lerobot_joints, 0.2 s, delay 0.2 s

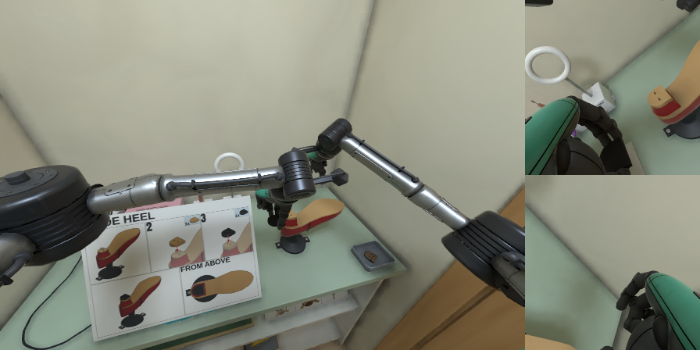R joints 64 47 -46 93 41 -86 23, 593 -294 1101, 0 -26 -97, 100 5 -1, 28, tips 16 18 106, 16 77 108, 6 43 74, -10 41 64, -21 39 59. L joints 93 5 -89 96 55 -95 93, 440 -118 1085, 0 1 -100, -100 -7 0, 32, tips 15 -24 124, 23 -70 126, 6 -70 125, -10 -43 56, -22 -42 51. Torso joints 342. Base. Camera 108 -16 1424, 85 -15 -51, -18 -98 1
{"right_j1.pos": 63.8, "right_j2.pos": 46.8, "right_j3.pos": -46.4, "right_j4.pos": 93.3, "right_j5.pos": 41.1, "right_j6.pos": -85.8, "right_j7.pos": 22.7, "right_grip.pos": 29, "right_thumb_x.pos": 15.8, "right_thumb_y.pos": 17.5, "right_thumb_z.pos": 106.3, "right_index_x.pos": 16.0, "right_index_y.pos": 76.9, "right_index_z.pos": 107.9, "right_middle_x.pos": 6.0, "right_middle_y.pos": 43.4, "right_middle_z.pos": 73.6, "right_ring_x.pos": -10.0, "right_ring_y.pos": 41.5, "right_ring_z.pos": 63.7, "right_little_x.pos": -21.2, "right_little_y.pos": 38.8, "right_little_z.pos": 58.9, "left_j1.pos": 93.5, "left_j2.pos": 4.8, "left_j3.pos": -88.6, "left_j4.pos": 96.2, "left_j5.pos": 54.7, "left_j6.pos": -95.0, "left_j7.pos": 93.1, "left_grip.pos": 33, "left_thumb_x.pos": 14.9, "left_thumb_y.pos": -23.7, "left_thumb_z.pos": 124.3, "left_index_x.pos": 23.5, "left_index_y.pos": -70.2, "left_index_z.pos": 125.6, "left_middle_x.pos": 5.7, "left_middle_y.pos": -70.4, "left_middle_z.pos": 125.3, "left_ring_x.pos": -10.2, "left_ring_y.pos": -43.1, "left_ring_z.pos": 55.9, "left_little_x.pos": -22.0, "left_little_y.pos": -42.1, "left_little_z.pos": 50.8, "t1.pos": 342.2, "forward.pos": 0.0, "left.pos": 0.0, "turn_left.pos": 0.0}

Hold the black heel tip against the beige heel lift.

{"right_j1.pos": 70.6, "right_j2.pos": 45.5, "right_j3.pos": -44.5, "right_j4.pos": 78.9, "right_j5.pos": 44.3, "right_j6.pos": -82.5, "right_j7.pos": 10.9, "right_grip.pos": 29, "right_thumb_x.pos": 15.5, "right_thumb_y.pos": 17.2, "right_thumb_z.pos": 106.1, "right_index_x.pos": 15.7, "right_index_y.pos": 77.0, "right_index_z.pos": 107.9, "right_middle_x.pos": 6.0, "right_middle_y.pos": 43.4, "right_middle_z.pos": 74.4, "right_ring_x.pos": -10.0, "right_ring_y.pos": 40.5, "right_ring_z.pos": 65.2, "right_little_x.pos": -21.2, "right_little_y.pos": 38.8, "right_little_z.pos": 59.3, "left_j1.pos": 91.3, "left_j2.pos": -11.5, "left_j3.pos": -91.0, "left_j4.pos": 66.6, "left_j5.pos": 52.5, "left_j6.pos": -84.6, "left_j7.pos": 84.1, "left_grip.pos": 17, "left_thumb_x.pos": 15.9, "left_thumb_y.pos": -35.2, "left_thumb_z.pos": 122.1, "left_index_x.pos": 22.8, "left_index_y.pos": -64.6, "left_index_z.pos": 124.5, "left_middle_x.pos": 6.1, "left_middle_y.pos": -64.6, "left_middle_z.pos": 123.2, "left_ring_x.pos": -10.3, "left_ring_y.pos": -43.3, "left_ring_z.pos": 55.8, "left_little_x.pos": -21.5, "left_little_y.pos": -41.7, "left_little_z.pos": 51.2, "t1.pos": 341.7, "forward.pos": 0.0, "left.pos": 0.0, "turn_left.pos": 0.0}
